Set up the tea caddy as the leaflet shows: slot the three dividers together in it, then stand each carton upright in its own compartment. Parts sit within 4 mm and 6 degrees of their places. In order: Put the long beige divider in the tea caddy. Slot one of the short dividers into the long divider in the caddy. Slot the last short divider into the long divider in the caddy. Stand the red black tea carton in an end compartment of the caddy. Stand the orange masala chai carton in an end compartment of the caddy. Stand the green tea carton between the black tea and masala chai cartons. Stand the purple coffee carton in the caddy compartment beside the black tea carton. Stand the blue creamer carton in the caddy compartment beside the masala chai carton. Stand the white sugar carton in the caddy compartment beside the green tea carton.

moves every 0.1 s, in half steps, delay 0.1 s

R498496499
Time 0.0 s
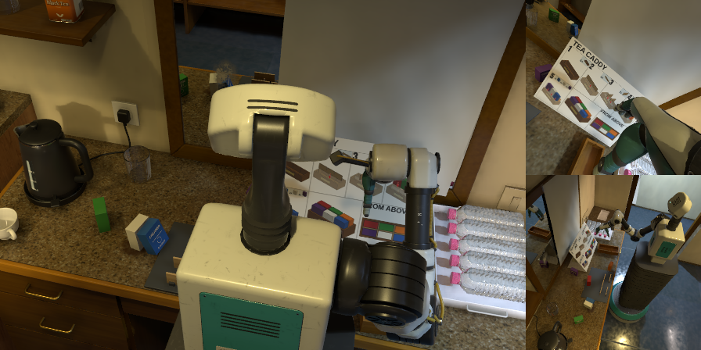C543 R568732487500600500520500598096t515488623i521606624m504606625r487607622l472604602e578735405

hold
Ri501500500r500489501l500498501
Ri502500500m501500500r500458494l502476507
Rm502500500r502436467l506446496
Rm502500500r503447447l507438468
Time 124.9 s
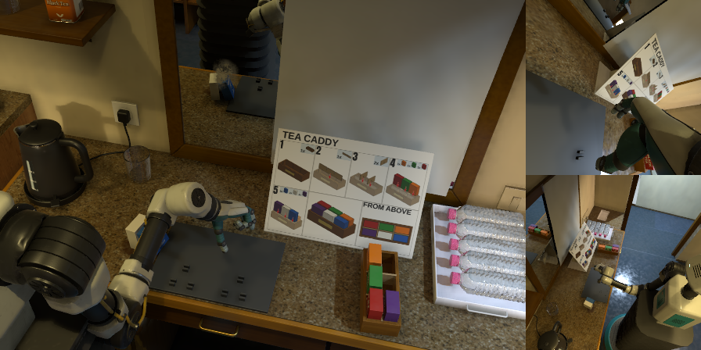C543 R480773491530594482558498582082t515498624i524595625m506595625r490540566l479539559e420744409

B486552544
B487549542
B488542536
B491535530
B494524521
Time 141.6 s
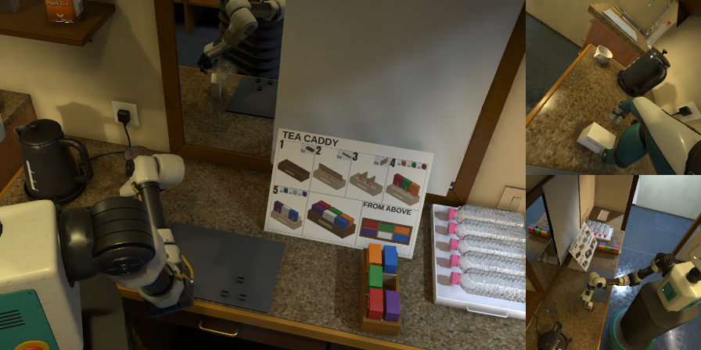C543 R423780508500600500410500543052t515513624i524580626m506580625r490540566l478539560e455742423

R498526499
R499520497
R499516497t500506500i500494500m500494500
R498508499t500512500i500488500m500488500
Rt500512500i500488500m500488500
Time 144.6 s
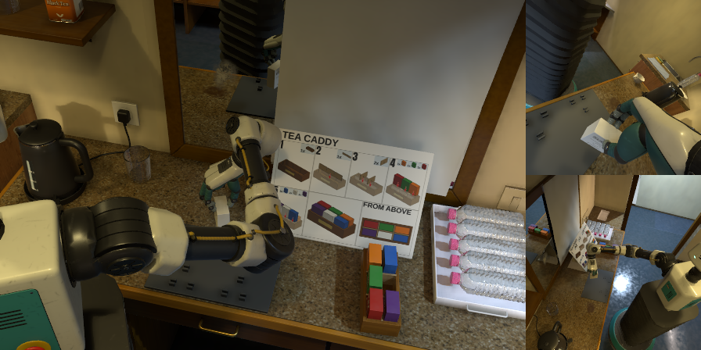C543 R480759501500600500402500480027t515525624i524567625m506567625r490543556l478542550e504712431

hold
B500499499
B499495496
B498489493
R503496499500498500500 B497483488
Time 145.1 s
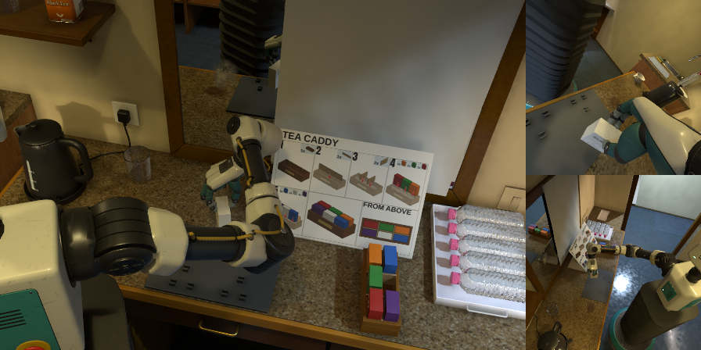C543 R482758501500600500402500482027t515525624i524567625m506567625r490543556l478542550e506712430

R504498498 B495477484
B494472481
B494468478
B493464474
B492460472
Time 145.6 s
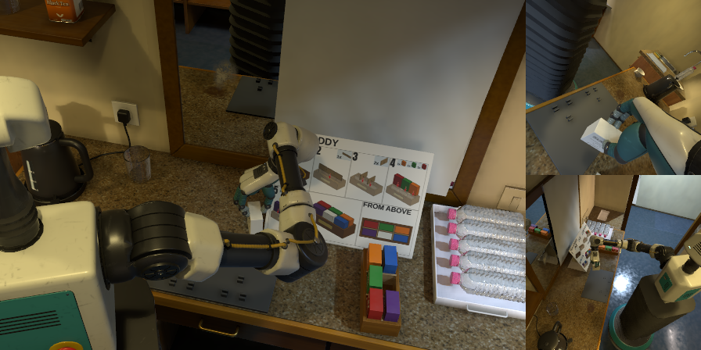C543 R507759496500600500401500488027t515525624i524567625m506567625r490543556l478542550e525712424

B491458471
B490456469
R499496497 B490455468
B491455469
B491455469
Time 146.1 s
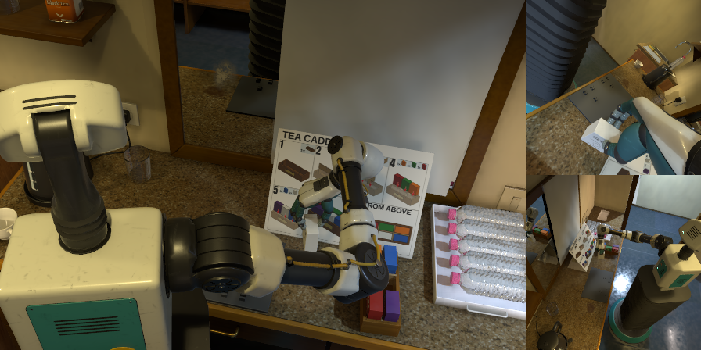C543 R544759485500600500400500499026t515525624i524567625m506567625r490543556l478542550e553712411

B491457470
B491459471
B492462474
B493466476
B494470478
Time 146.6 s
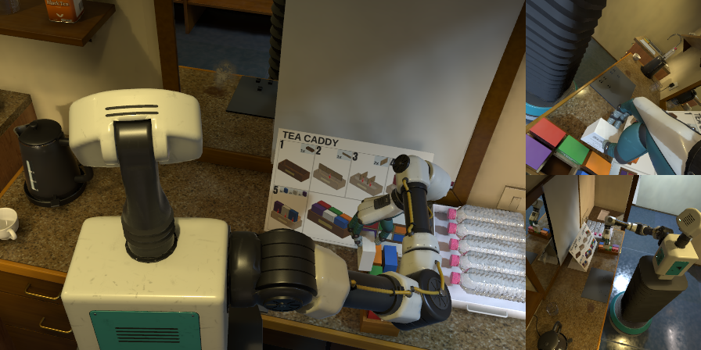C543 R575759471500600500400500509026t515525624i524567625m506567625r490543556l478542550e577712397

B495475482
B496480486
B497486490
Rt500517496m500492497 B498492494
hold
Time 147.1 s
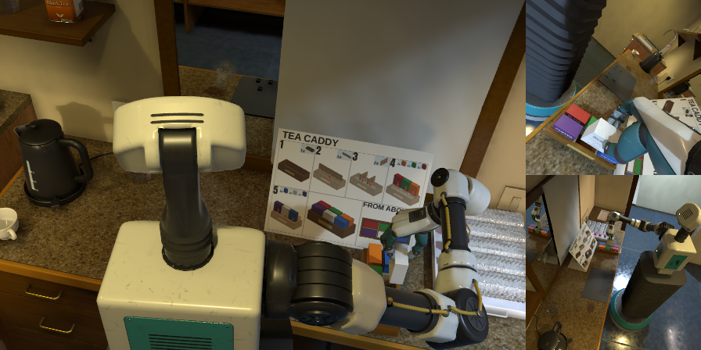C543 R589759464500600500401500514027t515525624i524567625m506567625r490543556l478542550e588713389

hold
hold
hold
hold
hold
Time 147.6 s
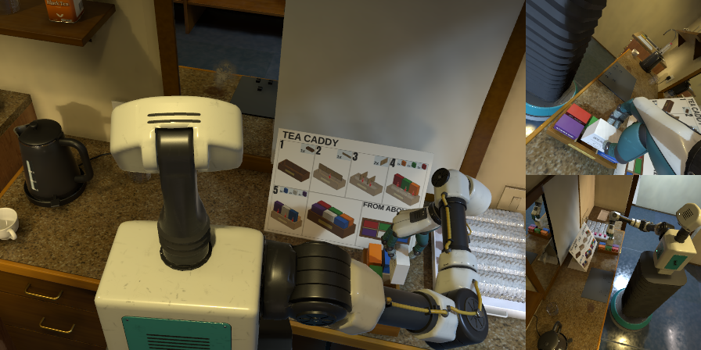C543 R589759464500600500401500514027t514525624i524566625m506567625r490543556l478542550e588712389

hold
hold
R491510504t502517495
R484528507501502498500
R485540505
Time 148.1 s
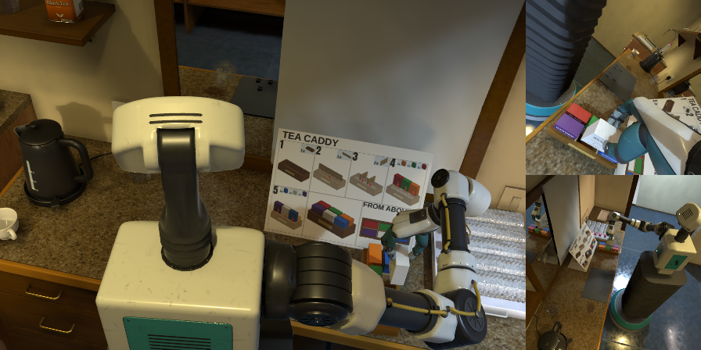C543 R588761465500600500401500515026t514525624i524567625m506567625r490543556l478542550e586714390

R492544502
R495538501500502500500
R497530501
R498516499
hold
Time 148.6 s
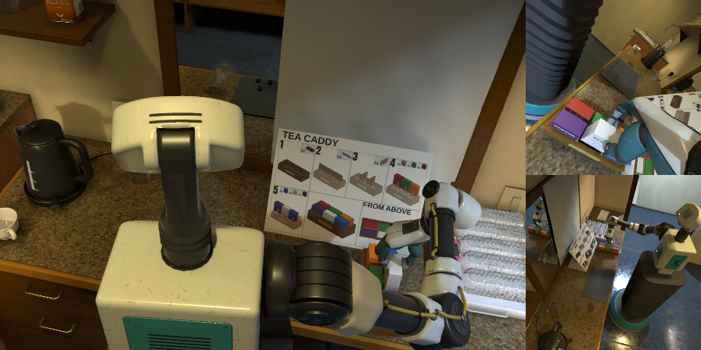C543 R587771465500600500401500516026t515525624i524567625m506567625r490543556l478542550e582719392

R497496498
hold
hold
hold
R498502499500498500500
R500508500t503517496
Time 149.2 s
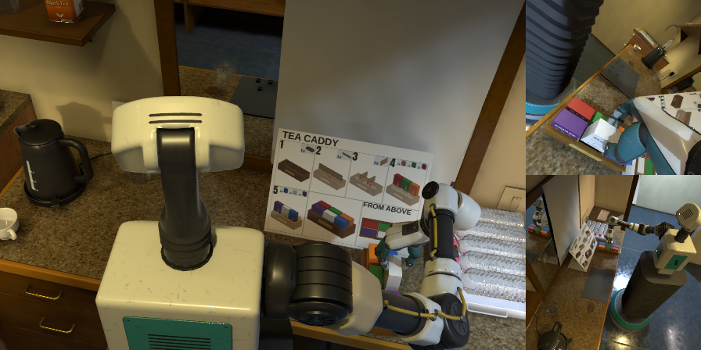C543 R587771465500600500401500515026t515525624i524567625m506567625r490543556l478542550e582719392

R500514500
R498516499
R497520498
R497524498
R498526499
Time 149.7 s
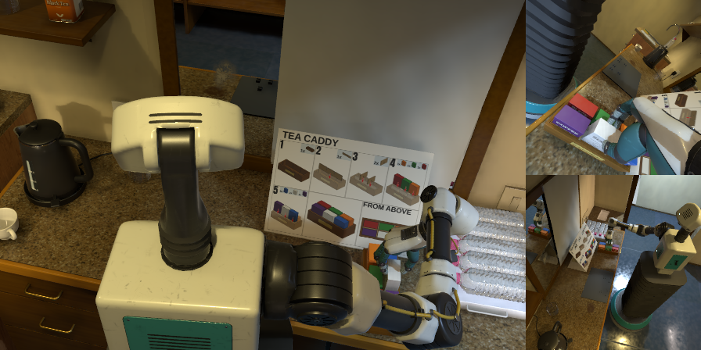C543 R587777465500600500401500515027t516525624i524567625m506567625r490543556l478542550e579721393

R498524499
R498512499
hold
R498496499
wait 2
R498494499t501509498i499495499m500496499
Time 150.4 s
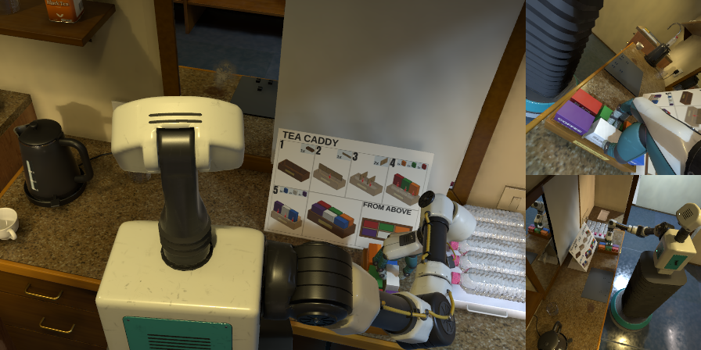C543 R587780465500600500401500515027t516525624i524567625m506567625r490543556l478542550e578722394

Rt501500500i500499500m500499500
R498494499t500498500i500502500m500502500
R498492499t500499500i500501500m500501500
R497472498t500499500i500503500m500503500
R487450495t500500499i500501500m500501500
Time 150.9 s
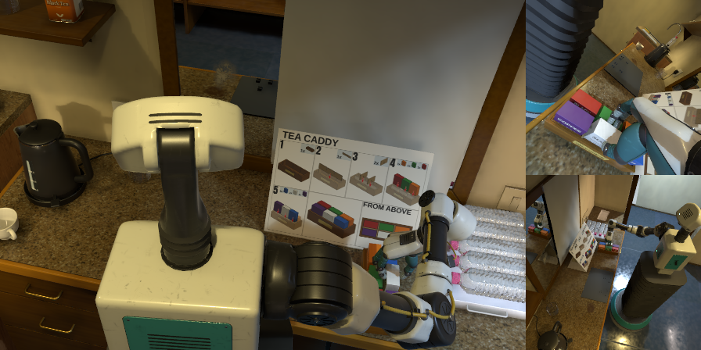C543 R587778465500600500401500515031t516523624i524569626m507569625r490543556l478542550e578722394

R463440484t500489500i500511500m500511500r500499502l500499501
R436444471t499495500i500506500m500506500r500498506l501498505
R421450462t499489500i500512500m500512500r500498504l501498504
R420454463t500497500i500504500m500504500r500497504l501499506
R436464471t500492500i500508500m500508500r500498504
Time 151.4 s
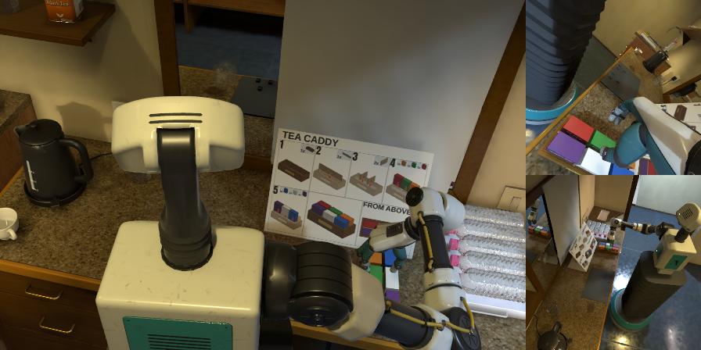C543 R573765459501600500401501515053t515513624i524581626m507581625r490541561l478539555e586717380

R455474481t500495500l500500504
R475486491l500500502
R490494497499500502500r500500502
Rl501500501
hold
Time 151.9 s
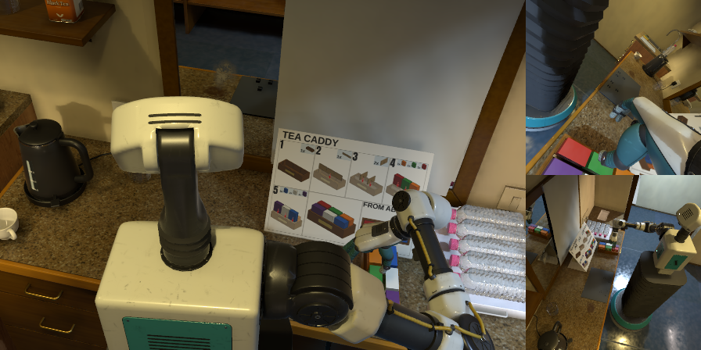C543 R567762456500600500401500515062t515508624i524585626m507585625r490539565l478539559e588715377

Rr500501501
hold
hold
hold
hold
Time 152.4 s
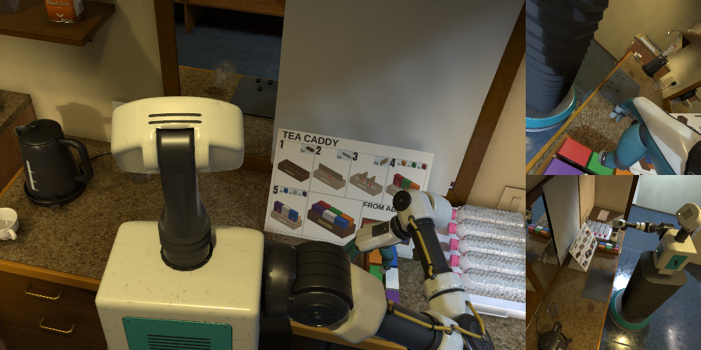C543 R567762456500600500401500515062t515508624i524585626m507585625r490540566l479539560e588715377

hold
hold
hold
hold
hold
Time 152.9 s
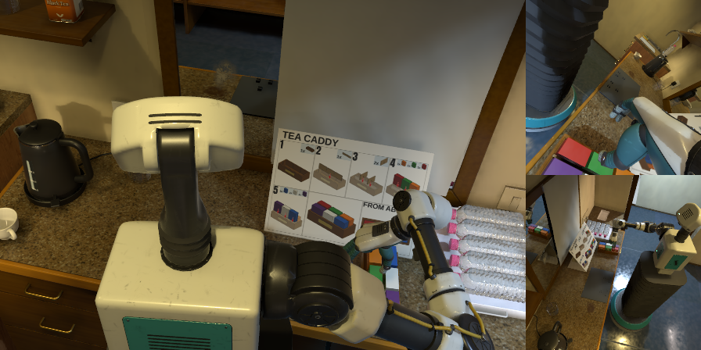C543 R567762456500600500401500515062t515508624i524585626m507585625r490540566l479539560e588715377

done
